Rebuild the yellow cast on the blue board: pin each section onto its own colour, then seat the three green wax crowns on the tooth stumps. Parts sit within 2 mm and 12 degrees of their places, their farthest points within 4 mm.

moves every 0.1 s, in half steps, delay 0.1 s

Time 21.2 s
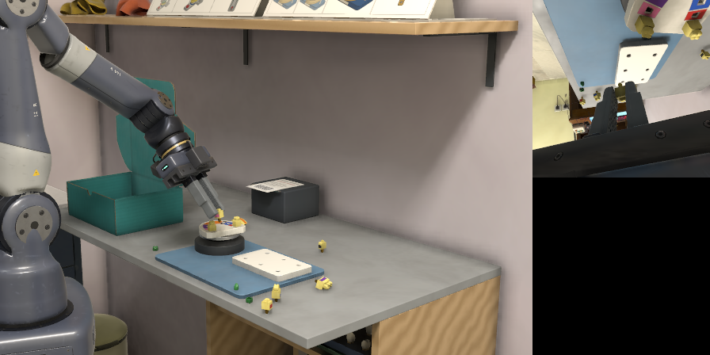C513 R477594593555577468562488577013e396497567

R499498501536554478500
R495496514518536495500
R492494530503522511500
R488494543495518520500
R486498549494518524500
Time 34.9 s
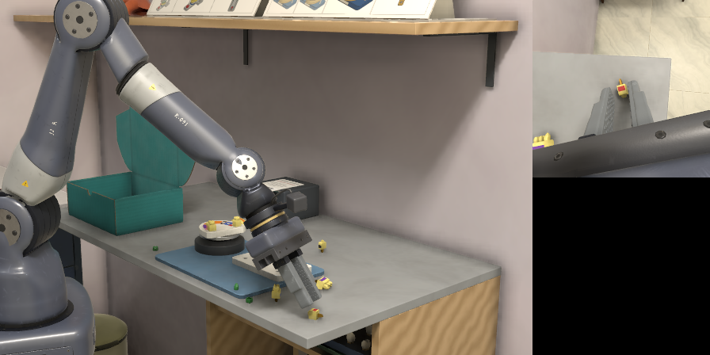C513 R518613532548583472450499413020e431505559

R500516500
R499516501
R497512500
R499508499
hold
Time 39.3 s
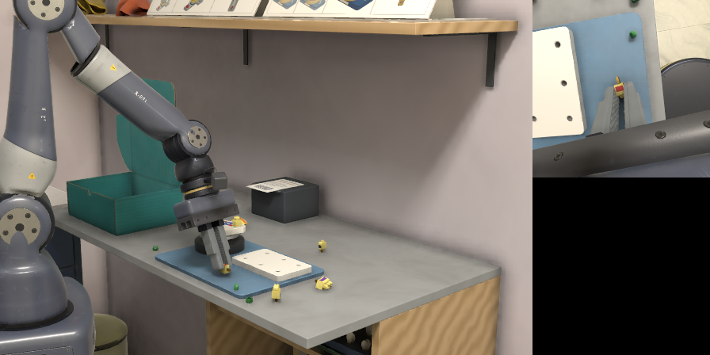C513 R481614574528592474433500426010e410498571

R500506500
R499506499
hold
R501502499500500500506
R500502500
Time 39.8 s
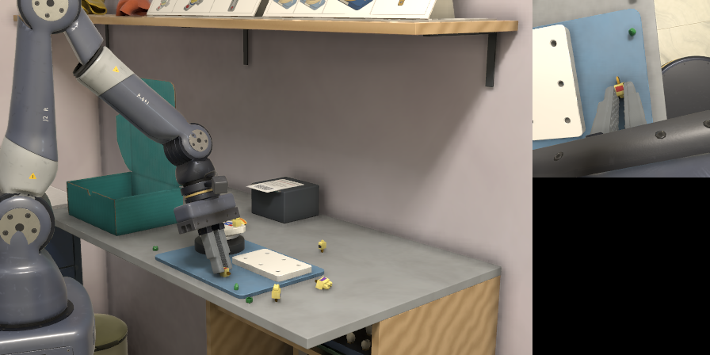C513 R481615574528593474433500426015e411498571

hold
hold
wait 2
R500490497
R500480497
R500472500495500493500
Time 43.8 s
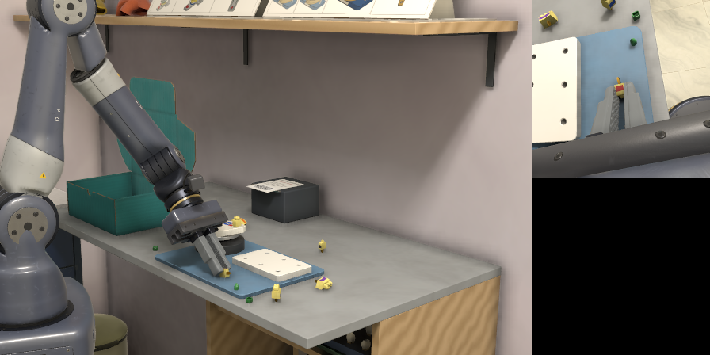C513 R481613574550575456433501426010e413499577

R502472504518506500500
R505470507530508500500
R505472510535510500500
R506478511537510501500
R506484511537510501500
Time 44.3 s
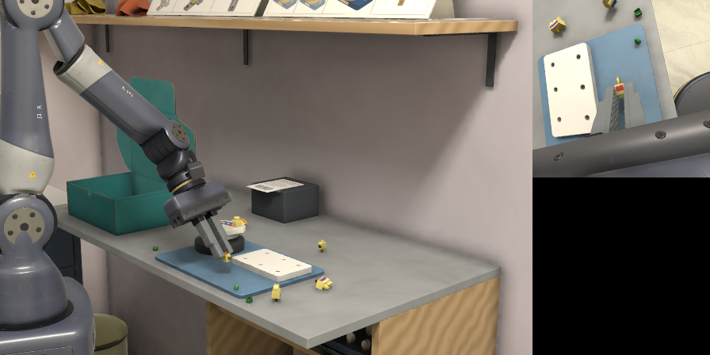C513 R482607576547584472428518433010e402497569

R506486511536510502500
R506488511536510502500
R508490510534512504500
R508490510534512504500
R505492510536512505500
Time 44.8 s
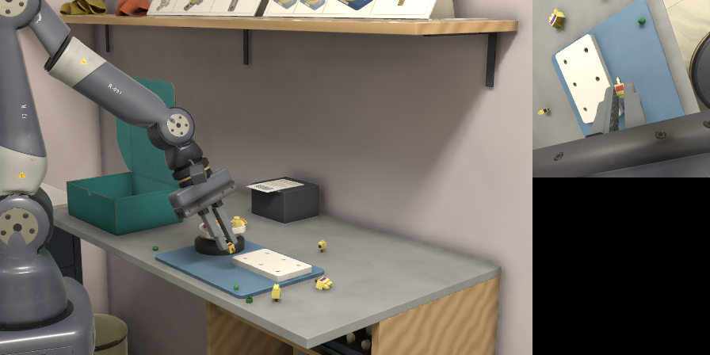C513 R484604579543590497421536450010e396497566

R505494510534512507500
R506496511534512507500
R506496511536510508500
R506496511535510509500
R506498511533512511500
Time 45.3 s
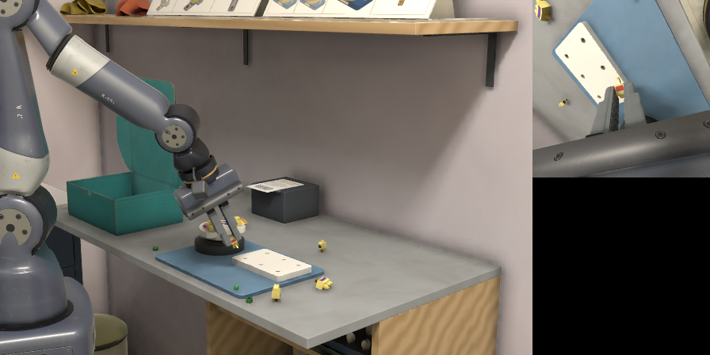C513 R485603582537590522414542472010e399497565

R503498511533512511500
R505498510535510512500
R506500511535510512500
R506502511533512514500
R505500510533510514500
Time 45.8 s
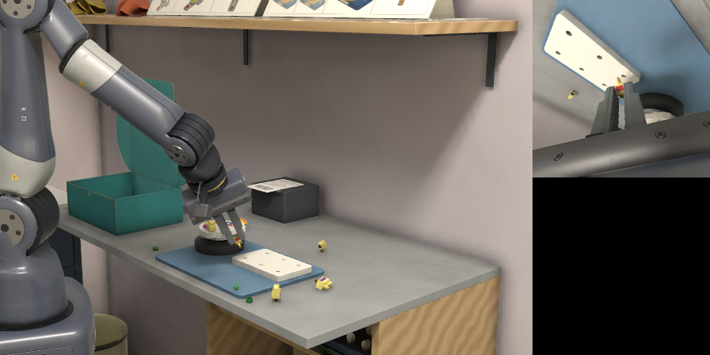C513 R486603585530583546407537495010e407498564

R505502510533510514500
R505504510532510515500
R505504510531508517500
R506506508531508517500
R506508511532508518500
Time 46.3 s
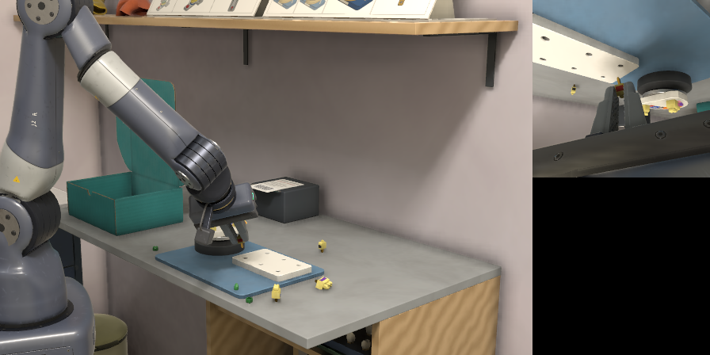C513 R488604588524570567403522512010e419500560

R505510510532508518500
R505512510529506515500
R503514508525504514500
R503514505519502512500
R502514504513502509500
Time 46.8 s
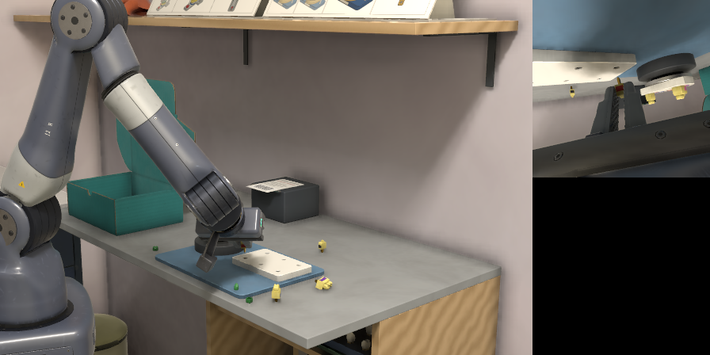C513 R489608590518554582402502520010e433506555

R499510501507502504500
hold
hold
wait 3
R499498501
hold
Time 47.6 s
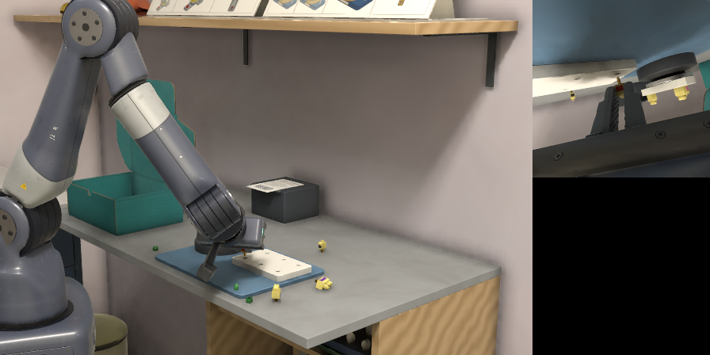C513 R489609590518553583402501521010e435507554

hold
hold
R500502500501498501500
R500504500503498500500
R500508500
R499510501
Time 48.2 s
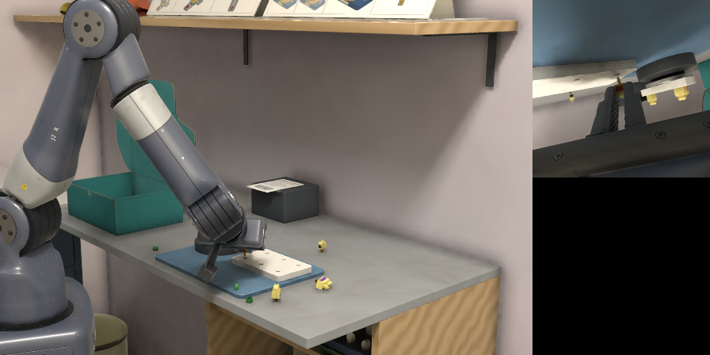C513 R489610591517552584402501520010e437508553

R499510501
R500508500
R499506499
R499504499500500500506
hold
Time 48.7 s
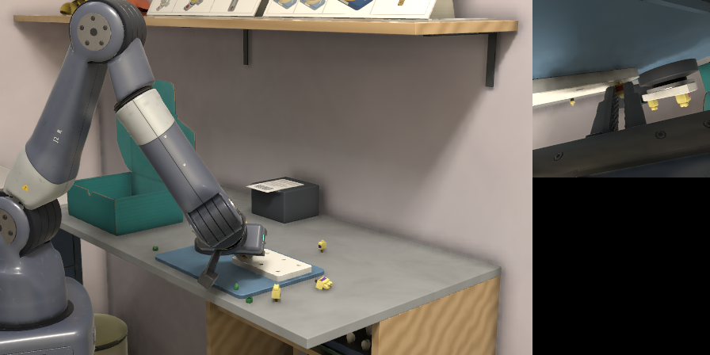C513 R489612591517552584402501520010e439509553

hold
R500500500
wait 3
R499486499
R499472499
R499464501494496492500
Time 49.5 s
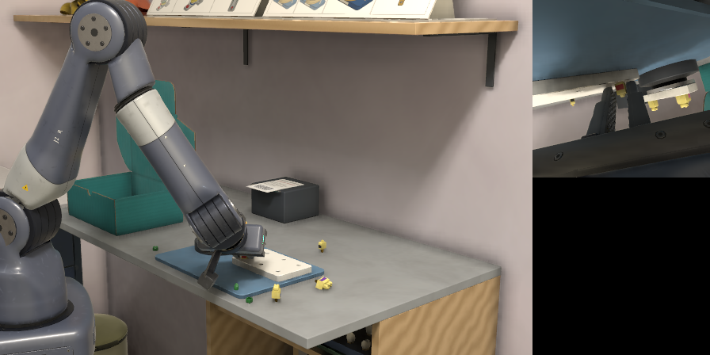C513 R489610591517552584402501520016e437508553

R499462501486494485507
R499468501480492480500
R499478499477490474500
R499484499474488472500
R499488501473486473500
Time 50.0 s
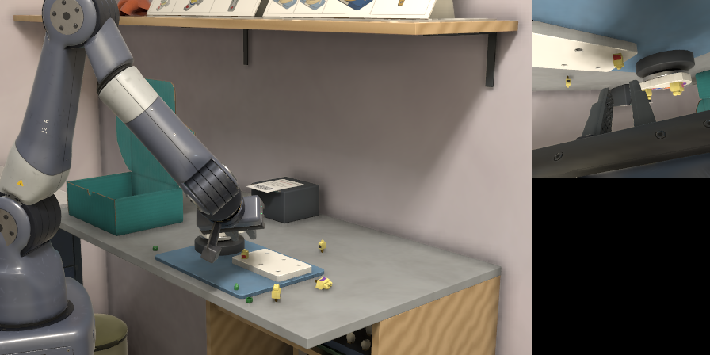C513 R489603591522561576403520511023e423502559

R499490501473486476500
R500492500475486477500
R499492499473486476500
R499494499472486477500
R499496501473484479500
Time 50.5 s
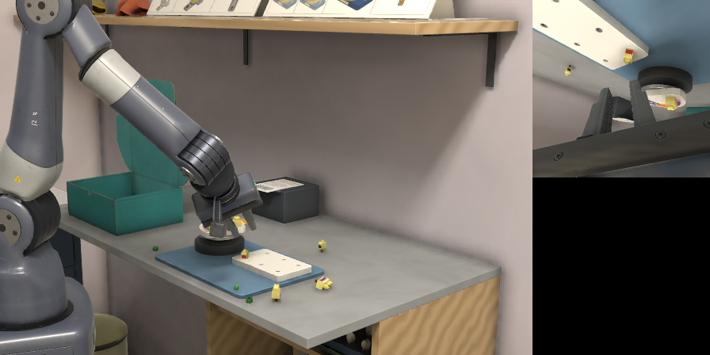C513 R489600591528573563410543490023e413498563

R500496500472484480500
R500496500472484480500
R499496499472484480500
R499498499471482482500
R500500500471482482500
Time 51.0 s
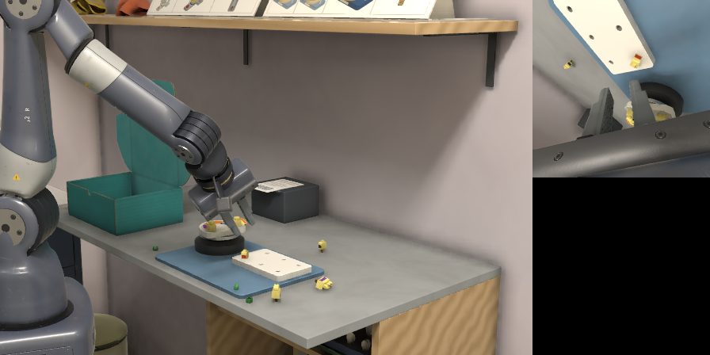C513 R489599591534582547423553464023e405497565

R500500500471482485500
R499500499471482485500
R499502499471482485500
R499502501470482486500
R500502500470482486500
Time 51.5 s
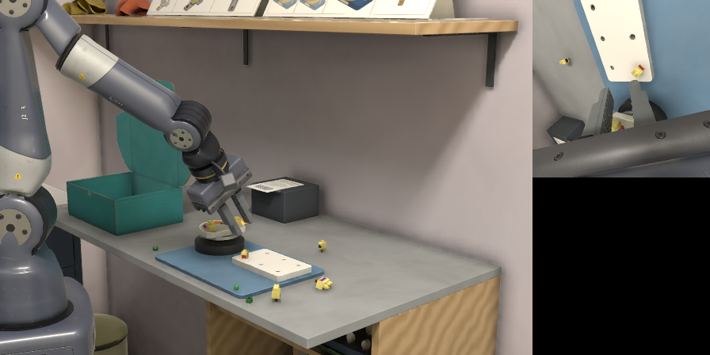C513 R489600591541587528441548435023e400497566

R500504500468480488500
R499504499470480489500
R499506499468480490500
R499508499468482490500
R499508499467482492500
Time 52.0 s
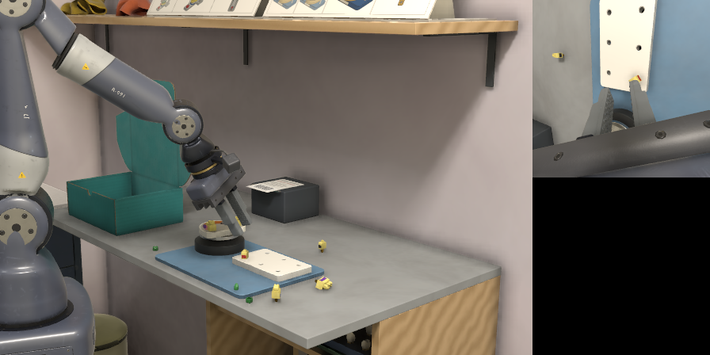C513 R489601591546588511458533416023e399497567

R499510499467480492500
R500512500468480493500
R499516499470482495500
R500518497473486497500
R501518499480490498500
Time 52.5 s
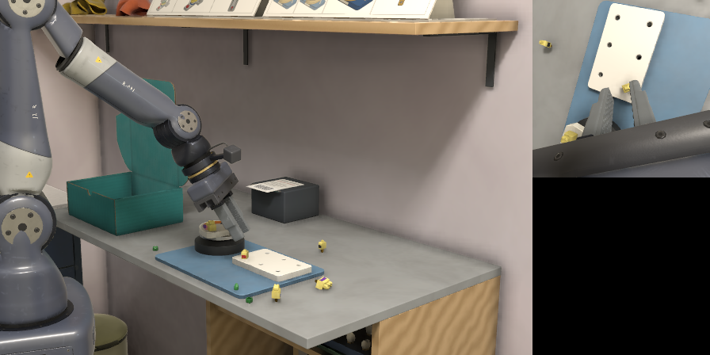C513 R489604591551586494475508404023e403497570

R500516500486492498500
R499510499
R499504499497498500500
hold
hold
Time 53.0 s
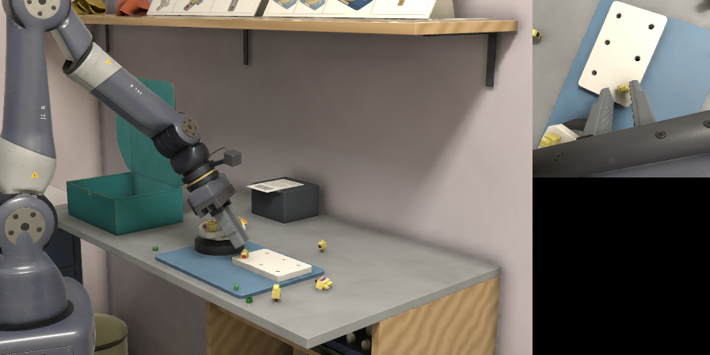C513 R489607591552584489480500402023e406498571

hold
hold
R500500497
hold
R500500497
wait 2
R500506500500500500497
R500514500
R500520497
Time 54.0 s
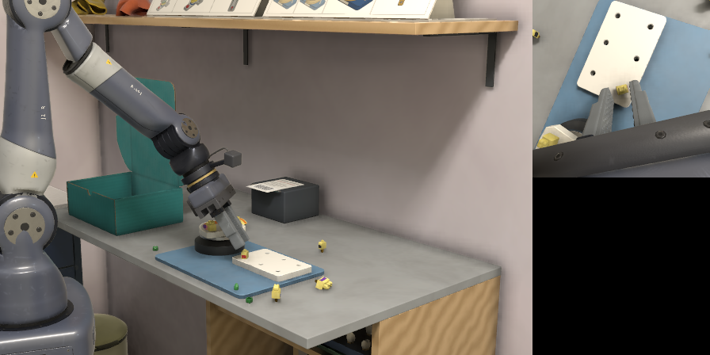C513 R489608591552585489480500402020e407498572

R500518497
R499514499
R500510500
R500506500
hold
